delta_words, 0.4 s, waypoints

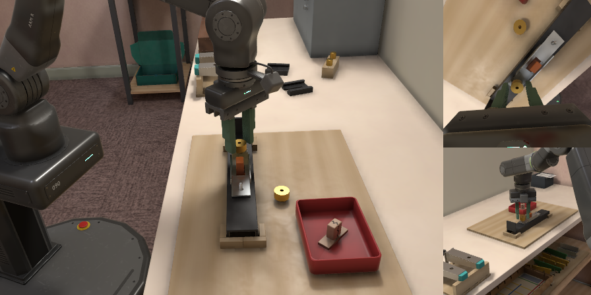R 9 407 665, 0 100 0, -73 0 -68, 35. Camera 482, -3 53 85, 100 6 0

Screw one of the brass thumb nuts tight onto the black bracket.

R right 1 ccw 52
